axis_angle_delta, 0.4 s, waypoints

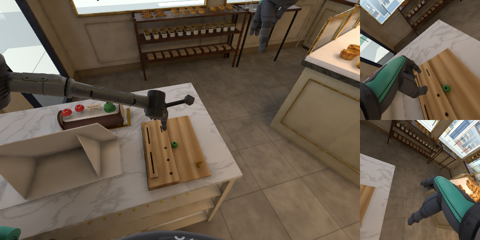R 589 -153 442, 0 0 -100, 100 0 0, 96, tips 15 -12 123, 21 106 124, 4 106 125, -13 107 122, -28 104 102. L 506 129 137, 2 -5 -100, -93 -36 0, 26, tips 15 -18 124, 15 -75 125, 6 -43 75, -10 -40 66, -22 -39 60. Base. Camera 81 10 628, 67 8 -74, 12 -99 0

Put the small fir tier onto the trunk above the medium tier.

right position: 0.0 0.0 -0.1; rotation: 0.05 0.96 -0.26 0.1
left position: -1.6 -4.2 -7.5; rotation: 0.90 0.38 -0.21 2.1; gripper: 2.6; thumb: 0.0 0.1 0.0; index: 0.0 0.0 0.0; middle: 0.0 0.0 0.0; ring: 0.0 0.0 0.0; little: 0.0 0.0 0.0
base: 0.0 0.0 0.0
